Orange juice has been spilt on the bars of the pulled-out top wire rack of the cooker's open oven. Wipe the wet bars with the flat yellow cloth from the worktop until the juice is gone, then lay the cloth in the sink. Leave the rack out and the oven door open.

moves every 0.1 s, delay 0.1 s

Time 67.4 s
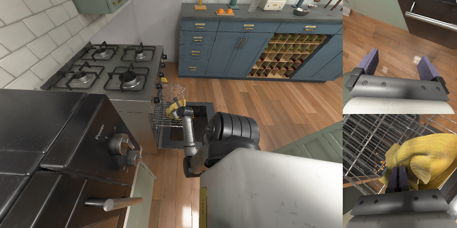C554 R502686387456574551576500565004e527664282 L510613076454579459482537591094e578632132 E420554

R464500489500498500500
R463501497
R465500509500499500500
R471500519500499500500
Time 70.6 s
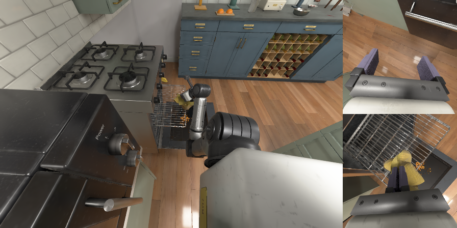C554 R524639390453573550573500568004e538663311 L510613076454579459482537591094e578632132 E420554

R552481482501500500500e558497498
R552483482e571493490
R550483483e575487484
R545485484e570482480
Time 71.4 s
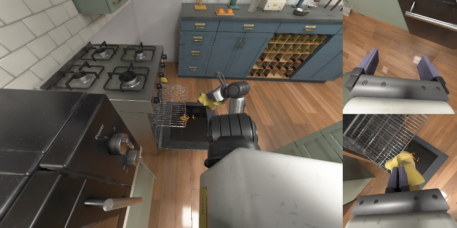C554 R558626378453573550573500568004e583654301 L510613076454579459482537591094e578632132 E420554

hold
hold
hold
hold
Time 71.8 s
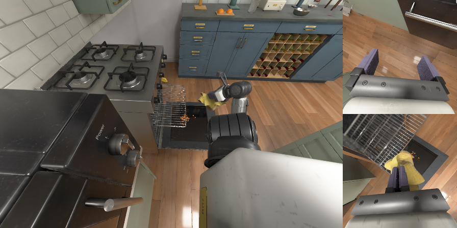C554 R559626378453572550573500568004e583654301 L510613076454579459482537591094e578632132 E420554

hold
R499500500
hold
hold
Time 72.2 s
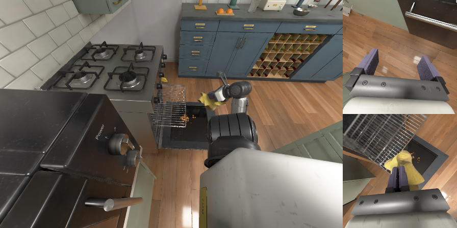C554 R558626378453572550573500568004e583654301 L510613076454579459482537591094e578632132 E420554

hold
hold
hold
hold
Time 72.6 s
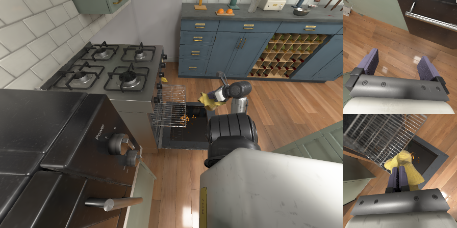C554 R558626378453572550573500568004e583654301 L510613076454579459482537591094e578632132 E420554

hold
hold
hold
hold
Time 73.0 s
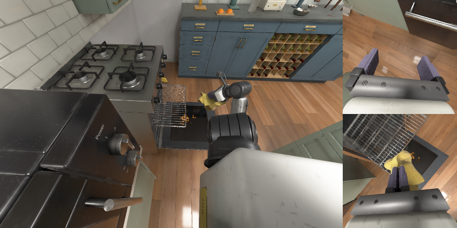C554 R558626378453572550573500568004e583654301 L510613076454579459482537591094e578632132 E420554

hold
hold
hold
hold
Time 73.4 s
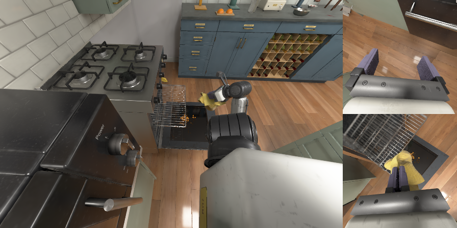C554 R558626378453572550573500568004e583654301 L510613076454579459482537591094e578632132 E420554

hold
B501495500
B502484500
B503470500
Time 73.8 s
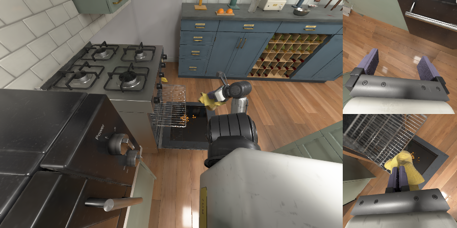C555 R558626378453573550573500568004e583654303 L510612076454579459482537591094e578632134 E420554

B505457500
B506447500
B506440500
R500500501 B507436500
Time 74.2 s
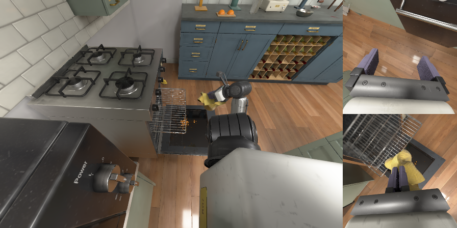C554 R558626378453572550573500568004e583654304 L510613076454579459482537591094e578632136 E420554

B508435500
B507437500
B506441500
B506448500
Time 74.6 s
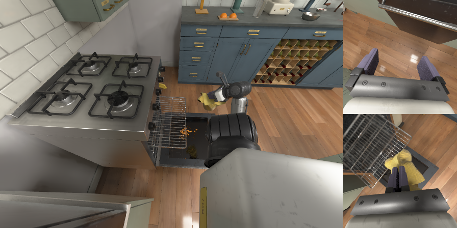C554 R558626378453572550573500568004e583654304 L510613076454579459482537591094e578632135 E420554

B505458501
B503469501
B502482500
hold
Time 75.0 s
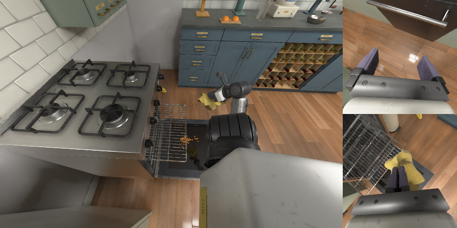C554 R558626378453572550573500568004e583654301 L510613077454579459482537591094e578632132 E420554

hold
hold
hold
hold
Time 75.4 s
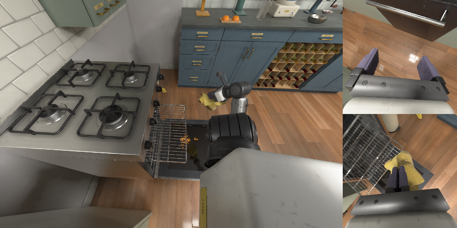C554 R558626378453573550573500568004e583654301 L510613076454579459482537591094e578632133 E420554

hold
hold
hold
R500501500 L500501500
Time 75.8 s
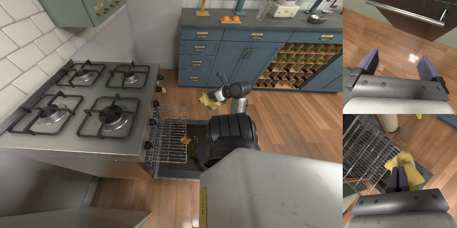C554 R558626378453573550573500568004e583654301 L510613076454579459482537591094e578632132 E420554

R500505501e500505500 L500505501e500505500
R500511500e500512500 L500512500e500512500
R500518499e500519500 L500518500e500518500
R500524499e499522498 L500523500e500522502
